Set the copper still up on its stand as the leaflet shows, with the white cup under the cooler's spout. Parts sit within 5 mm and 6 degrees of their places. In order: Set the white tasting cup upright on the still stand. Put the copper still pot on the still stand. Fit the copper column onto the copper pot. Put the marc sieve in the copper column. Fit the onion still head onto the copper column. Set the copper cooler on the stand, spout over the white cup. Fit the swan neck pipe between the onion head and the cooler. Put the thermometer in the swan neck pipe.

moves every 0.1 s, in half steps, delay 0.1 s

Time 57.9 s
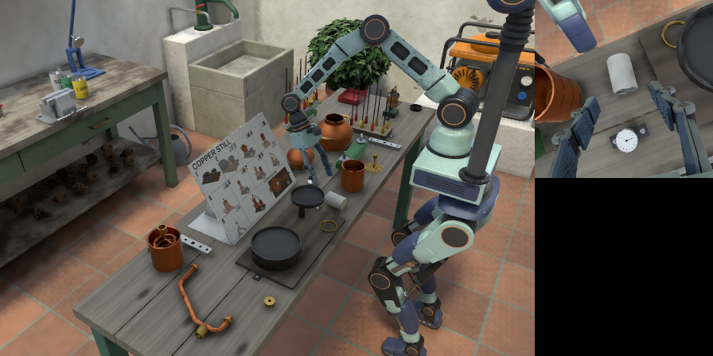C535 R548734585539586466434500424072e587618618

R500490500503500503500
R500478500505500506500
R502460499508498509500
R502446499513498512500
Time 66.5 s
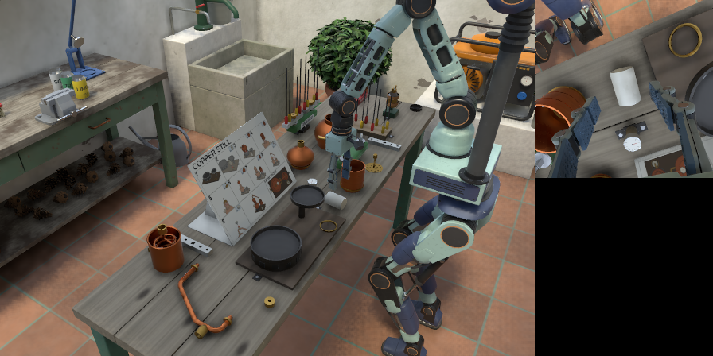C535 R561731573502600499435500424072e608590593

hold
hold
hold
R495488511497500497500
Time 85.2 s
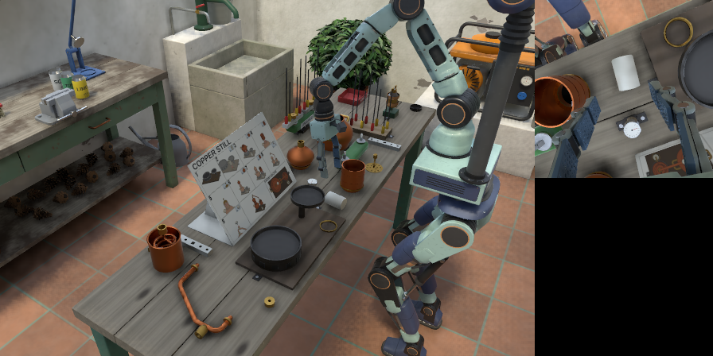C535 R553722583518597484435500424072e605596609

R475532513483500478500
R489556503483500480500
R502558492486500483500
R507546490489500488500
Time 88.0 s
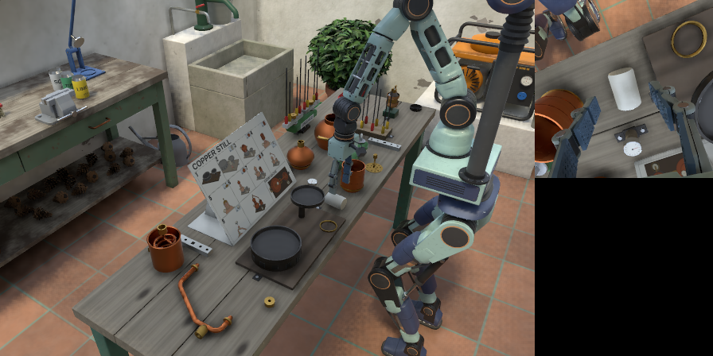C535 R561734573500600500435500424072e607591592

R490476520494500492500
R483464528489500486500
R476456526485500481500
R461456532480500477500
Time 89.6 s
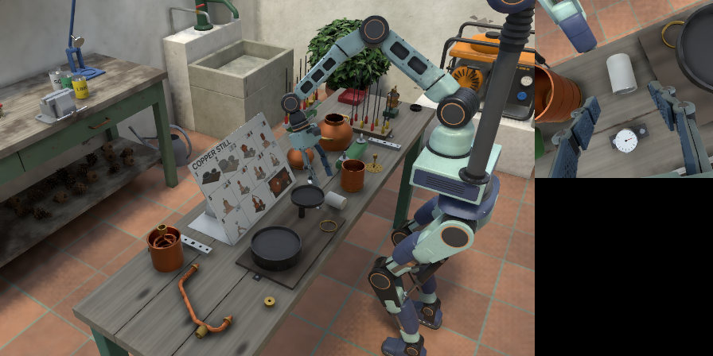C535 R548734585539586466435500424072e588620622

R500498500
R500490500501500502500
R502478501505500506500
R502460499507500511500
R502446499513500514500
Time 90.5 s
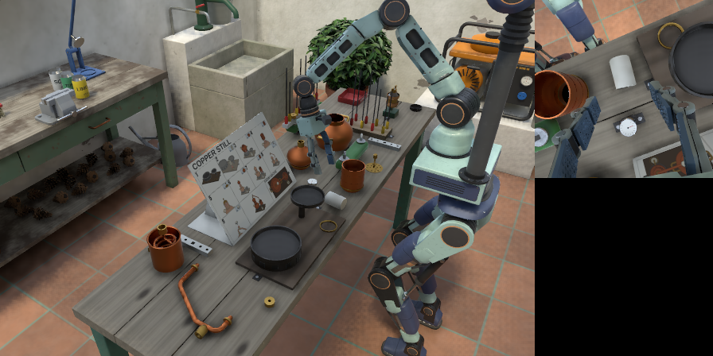C535 R549719584526594478435500424072e601601613

R533520474514500517500
R541534466517500520500
R544548465520500523500
R536554469518500522500
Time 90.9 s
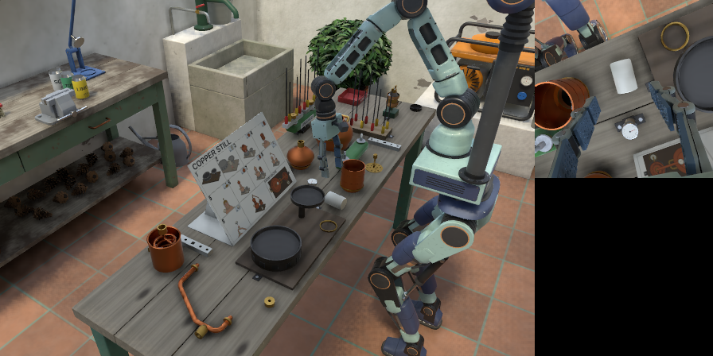C535 R556722578513599489435500424072e608592604

R523550480512500516500
R512542489509500511500
R503524497
hold
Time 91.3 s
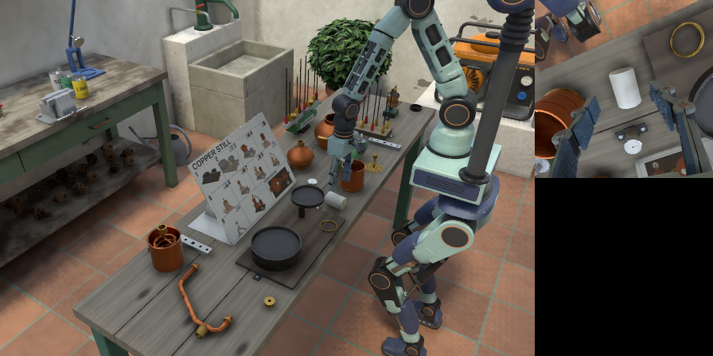C535 R561733573500600500435500424072e607590593

R499500502
hold
hold
R494506507494500492500
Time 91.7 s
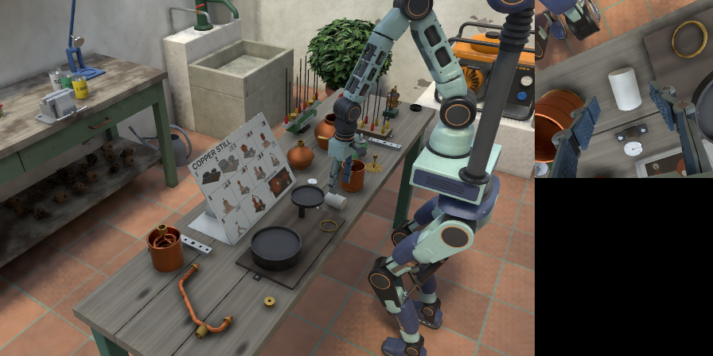C535 R561734573499600501435500424072e607591592

R486512511486500483500e469534562
R478518517480500477500
R476518518478500475500
R476518518476500474500
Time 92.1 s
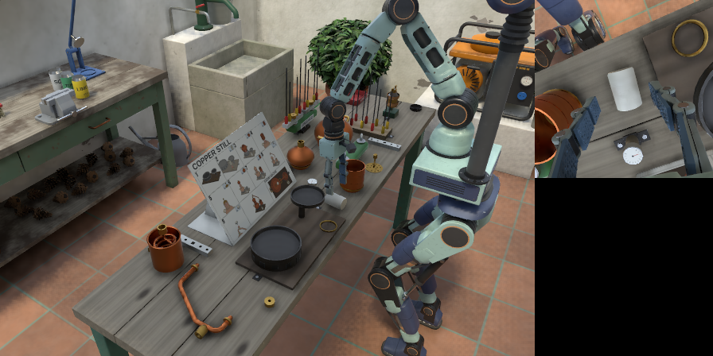C535 R558737576513599490435501424072e601597603

R478520517476500474500
R480522517476500474500
R481524515478500475500
R492534506485500481500
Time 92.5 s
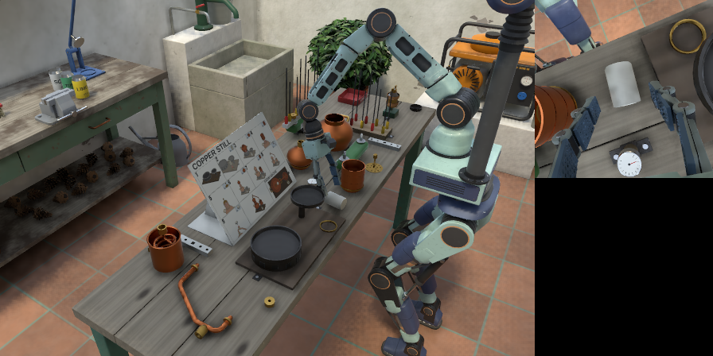C535 R554741580532591472435500424072e591613618

R506544495489500486500
R512540489
R512532489500500500462
R509520492
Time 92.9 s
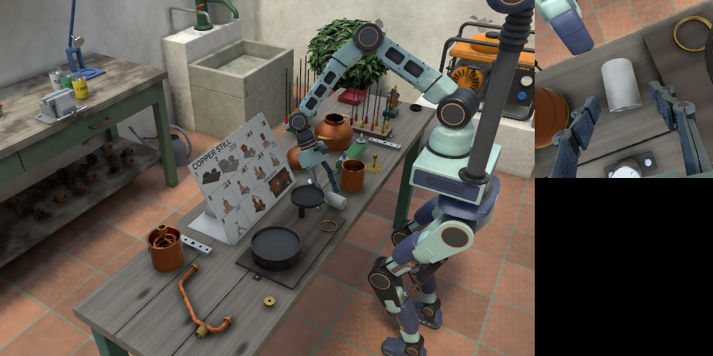C535 R555750579540585466435500424072e584626623

R505510497
hold
hold
hold
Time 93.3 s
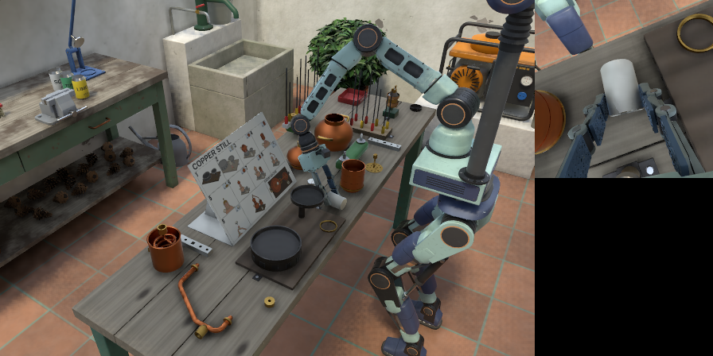C535 R556752578540586467435500424045e584627622

hold
hold
R502478499504502501500
R506456495510502503500e521456485
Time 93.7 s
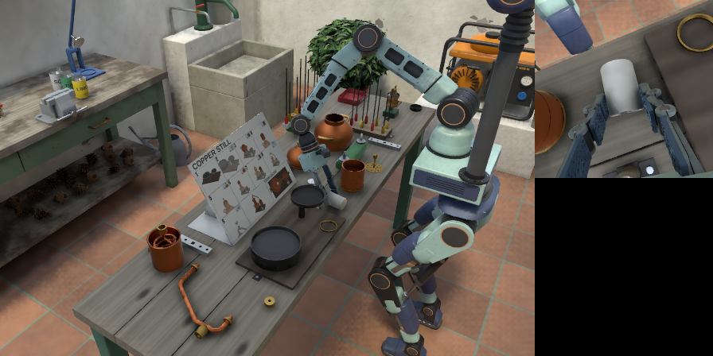C535 R556751578539586467435501424044e584627622

R509442490521504506500
R514442487529506509500
R516446482533506510500
R517452478534506512500
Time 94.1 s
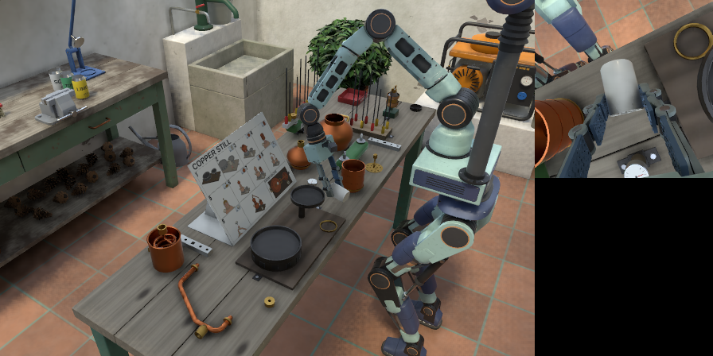C535 R558739576533592481432509428044e590612614

R519462472534506512500
R520468466533508514500
R517476463533508514500
R518484461533508516500
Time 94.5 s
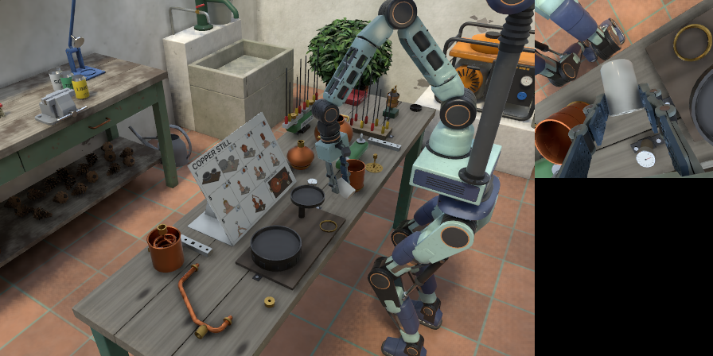C535 R562731569522597504426520435044e597598595

R516492461531508515500
R516496459530508517500
R514500458530508519500
R514502458531508522500
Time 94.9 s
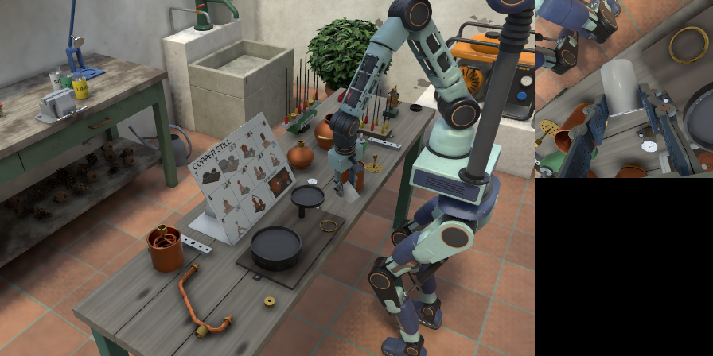C535 R565729560511596526420524445044e601593577

R511500457531508522500
R507500456529508521500
R503502455527508523500e491526426
R498502456527508523500e489534426
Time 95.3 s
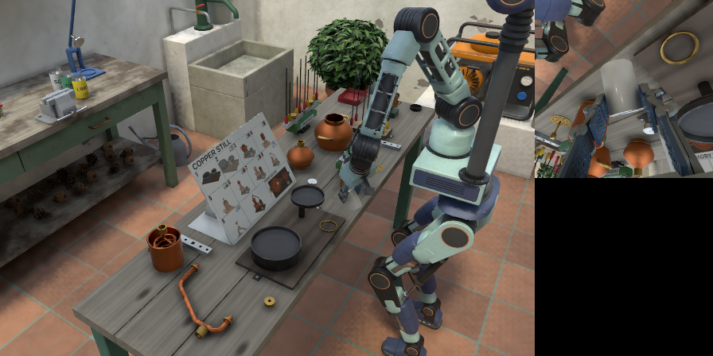C535 R567729551498588548413522456044e601596559

R490502455527506523500e492540422
R482502455526504524500e493548419
R475506457526504526500e493556419
R465512463526504526500e490566420
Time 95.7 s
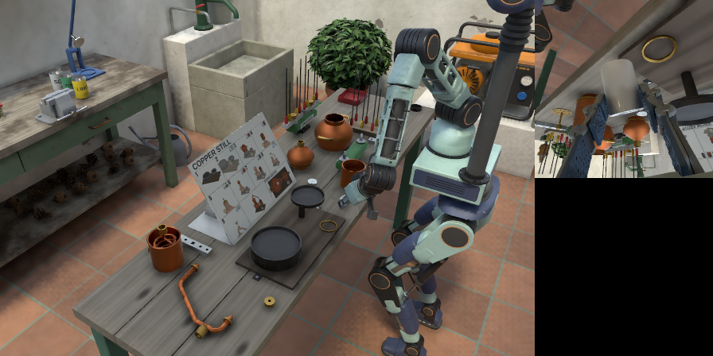C535 R564729541486574565408515463044e599605542

R457526477526504526500e487576423
R455538491524502526500e487582430
R463542504517500520500e489566453
R474536511509498511500
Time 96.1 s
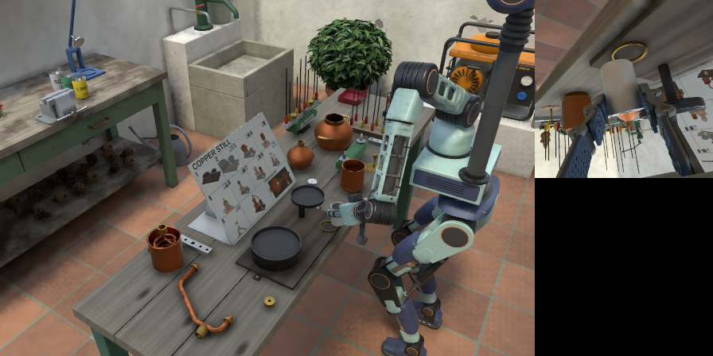C535 R555736537475557579405503468044e596621526

R486520511503498505500
hold
R500498500
hold
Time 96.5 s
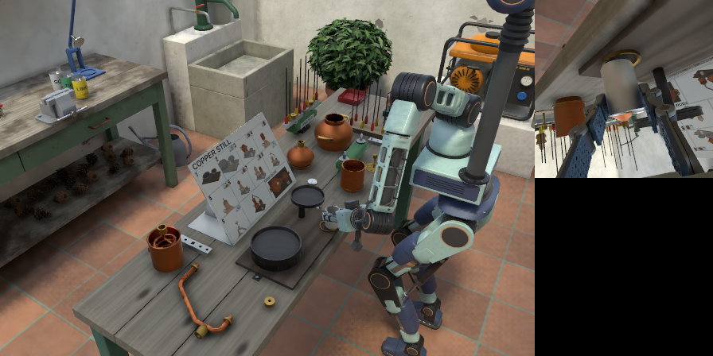C535 R552739538472554580406501467044e595627522

hold
R498500501
R493502504499500502500
R490502505
R490502505498500501500
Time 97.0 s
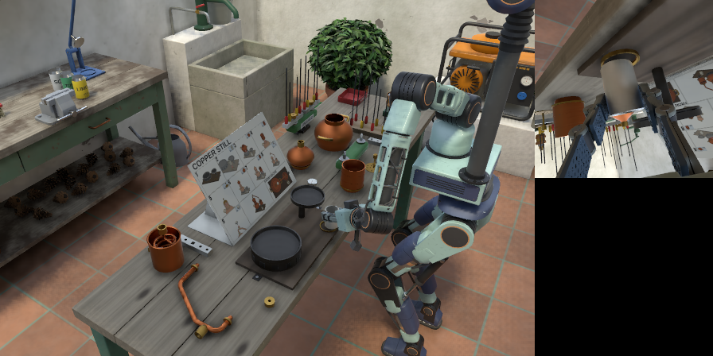C535 R551739539472554580406500467044e595627523

R493504504
R495508503
R498510501
R500508500
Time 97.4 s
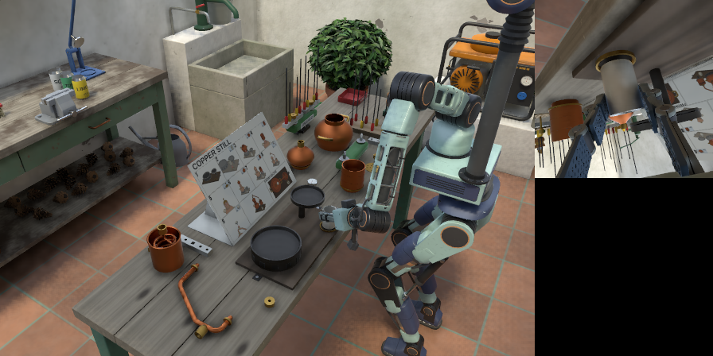C535 R550740540472554579406499467044e594627523

R500508500
R500506500500500500519
hold
hold
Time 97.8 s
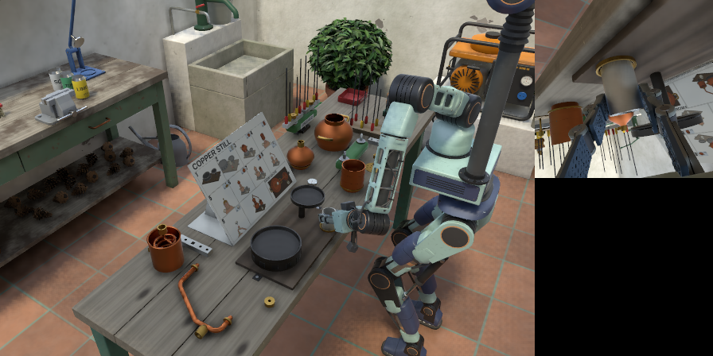C535 R549742540472554579406499467045e594629523

hold
hold
hold
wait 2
R506490485
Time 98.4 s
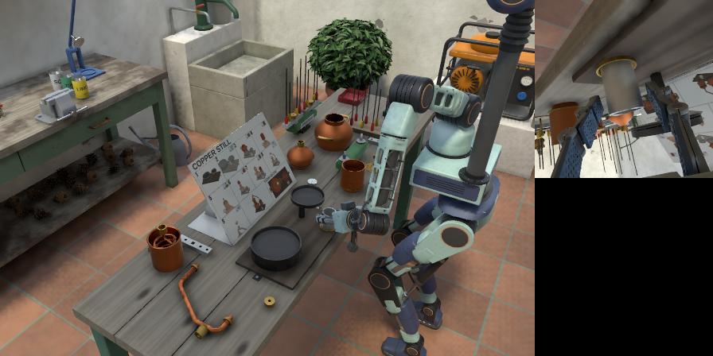C535 R549742540472554579406499467064e594629523

R512478468
R514472458
R516470459500502500540
R519460458500504494540
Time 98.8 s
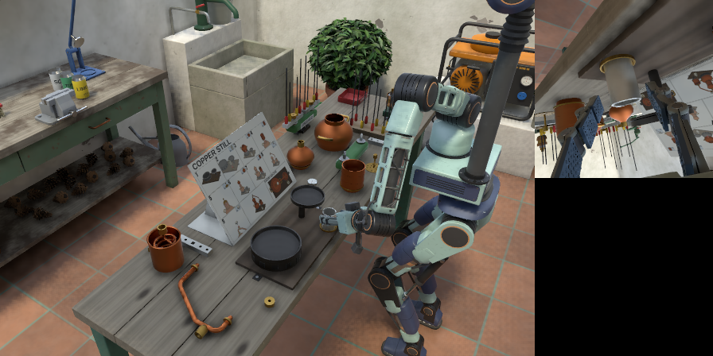C535 R552737533472554579406499467064e596627521

R523452465500504487540
R522450490500506485540
R522446519499506481535
R521446556495508474500
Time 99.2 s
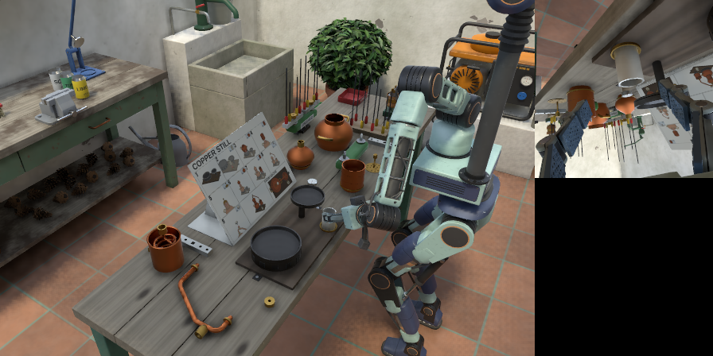C535 R557727528480557580405508471103e598622523

R519446585493512469500e485434587
R516448607489514461500
R514456615483512459500
R511462618475510457500
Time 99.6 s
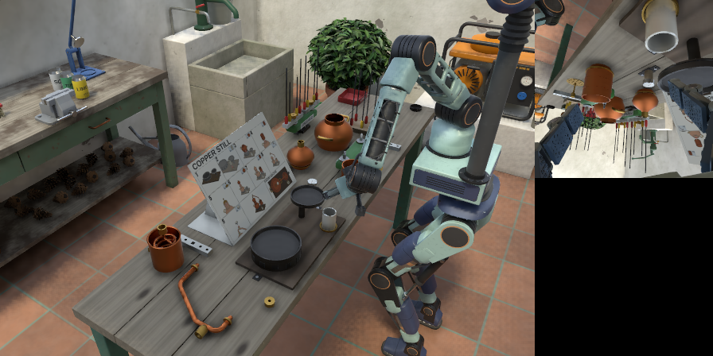C535 R561716547502566575408530476117e597608540

R510466615470510460500
R508468615465508464500
R508472613461506470500
R509476611457502477500
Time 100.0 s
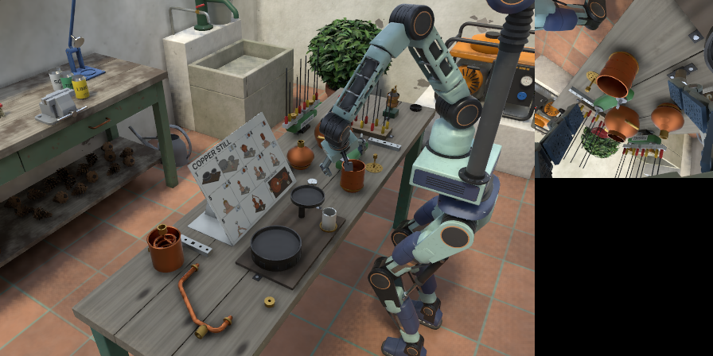C535 R564709573527579555417548471117e600595565

R506478612455498484500
R508480615452494492500
R507484617451492502500
R508488621455488512500
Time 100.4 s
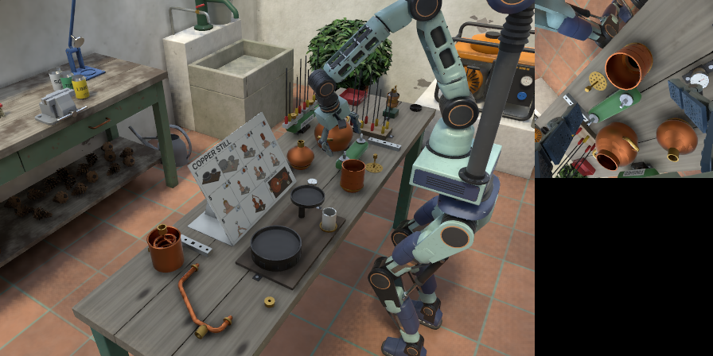C535 R566704597534591524423542452117e610588585

R506490621463486520500
R505492623473484527500
R505496623482484532500
R505500623491484531500
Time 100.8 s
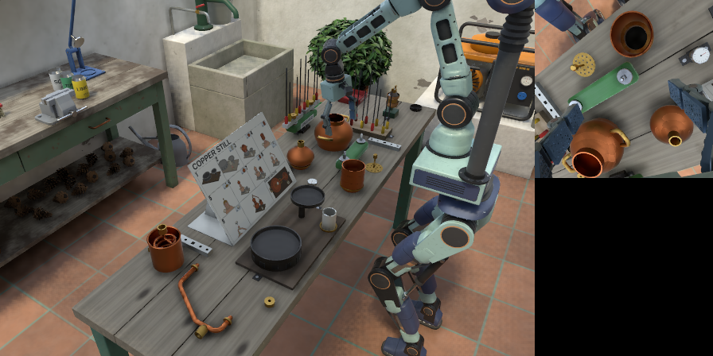C535 R567702624516599502424513437117e623584596

R505504625499486525500
R505506625502492515500
R506510627
R507514625
